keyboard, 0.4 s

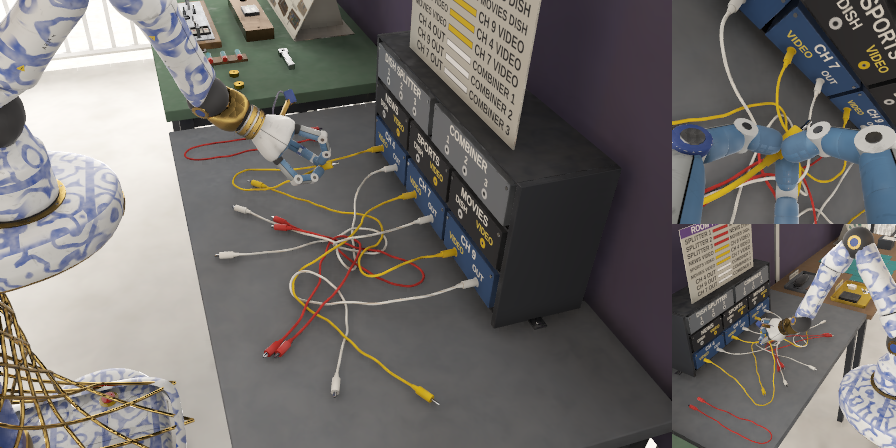R -26 672 1067, 81 59 2, 26 -33 -91, 6, tips 0 -10 133, 6 4 127, -12 10 133. Base. Camera 1628, 0 60 80, 100 1 0

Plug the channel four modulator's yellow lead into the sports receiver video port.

> d58 r17 s63 i2 q7 j2 x6
